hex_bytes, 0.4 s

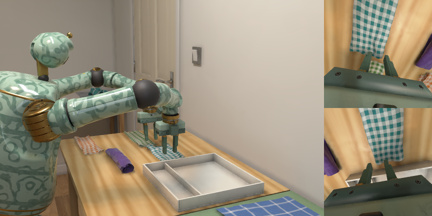R 28 459 1314, -2 100 4, 92 1 40, 34. L -53 465 1510, 3 100 -9, -92 0 -40, 34. Base. Camera 521, 0 21 98, 100 1 0

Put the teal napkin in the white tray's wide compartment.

80A808881800800800B178088108667EF7E67FCB06800800800
